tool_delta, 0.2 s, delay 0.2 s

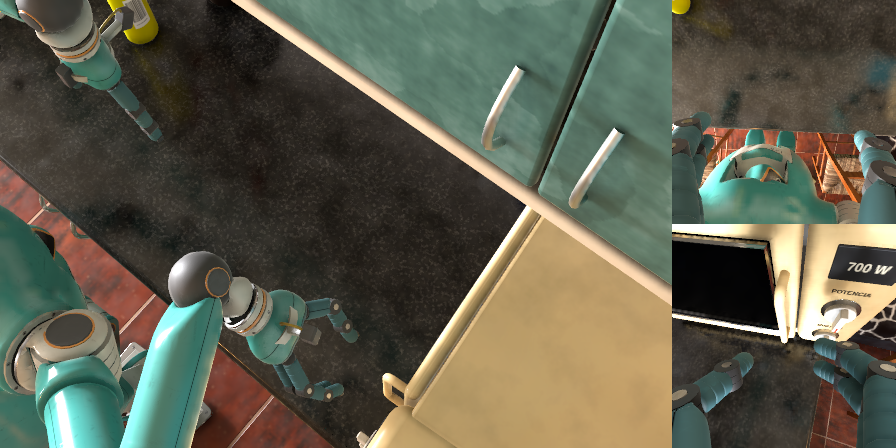R -68 1043 211, 61 76 -23, -36 1 -93, 56, tips 0 -37 145, 12 35 147, -12 35 147. L -371 970 561, 0 100 0, 77 0 -64, 126, tips 0 75 145, 12 -74 147, -12 -74 147. Camera 2169, -6 93 36, 100 7 0

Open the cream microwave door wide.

R501502504502501496501t500501500i500500500m500500500 L500500500
